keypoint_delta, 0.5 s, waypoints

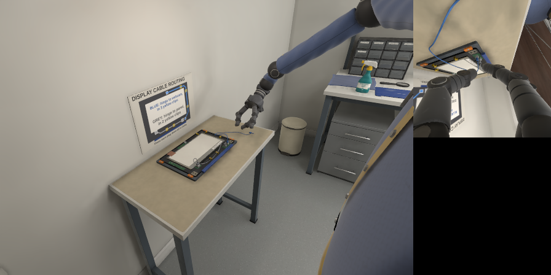R 154 540 1001, -58 61 -54, 53 -21 -82, 53, tips 0 -22 176, 15 10 179, -15 97 175. Base. Camera 1468, -3 52 85, 100 5 0

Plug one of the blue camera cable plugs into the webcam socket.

R507483504518519510536551532t500500500i500500500m500500500 B500500500
